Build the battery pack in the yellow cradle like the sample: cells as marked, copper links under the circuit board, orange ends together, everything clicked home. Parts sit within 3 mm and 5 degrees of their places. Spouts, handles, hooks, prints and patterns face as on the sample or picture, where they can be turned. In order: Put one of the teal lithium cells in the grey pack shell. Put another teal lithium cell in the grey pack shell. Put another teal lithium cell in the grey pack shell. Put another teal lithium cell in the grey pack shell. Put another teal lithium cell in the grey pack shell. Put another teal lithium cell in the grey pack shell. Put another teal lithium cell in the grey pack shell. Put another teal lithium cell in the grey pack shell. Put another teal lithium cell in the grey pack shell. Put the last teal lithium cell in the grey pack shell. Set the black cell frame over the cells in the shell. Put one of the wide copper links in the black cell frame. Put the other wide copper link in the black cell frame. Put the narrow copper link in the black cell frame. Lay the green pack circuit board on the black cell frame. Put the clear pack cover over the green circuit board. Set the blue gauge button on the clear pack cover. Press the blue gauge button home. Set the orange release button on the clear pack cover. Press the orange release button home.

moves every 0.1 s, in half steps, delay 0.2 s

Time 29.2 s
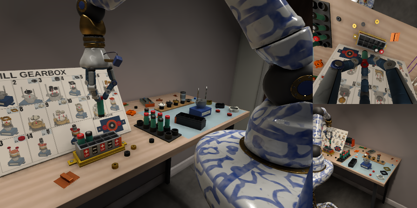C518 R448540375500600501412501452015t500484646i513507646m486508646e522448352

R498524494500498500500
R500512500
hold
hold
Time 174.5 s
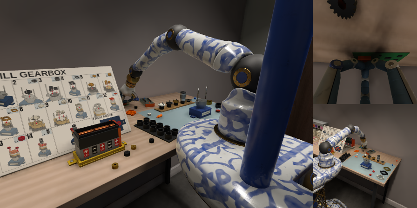C518 R443583500461585537409473467000t500493632i505503633m494504632e517489426

R503504492
hold
hold
hold
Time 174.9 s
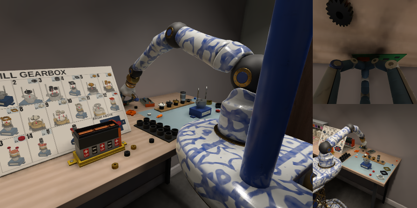C518 R444583498462585537409473469000t500493632i505503633m494504632e516487424

R500496500499502503500
R500486500497508503500
R501482502495518509500
R501484504493528514500i491495492
R502490506491532516500
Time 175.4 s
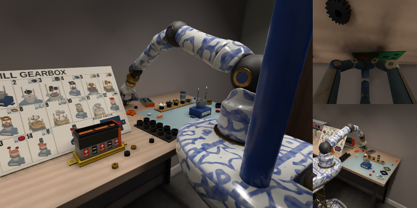C518 R444581499462585538408471473000t500493632i505503633m494504632e516486424

R503490507491532516500
R503492507491532514500
R503494507491532514500
R504496509491532516500t500503498i496497496m504497497
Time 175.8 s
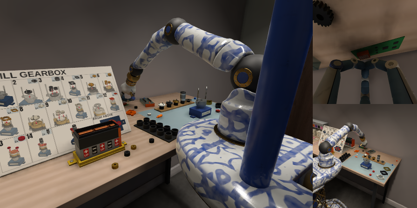C518 R444579500462583542409459497000t500493632i505503633m494504632e515484422

R505496513493530514500t500501499i498498498m502498498
R505496513495522509500
R504498511498512505500m502498498
R503500507499506503500
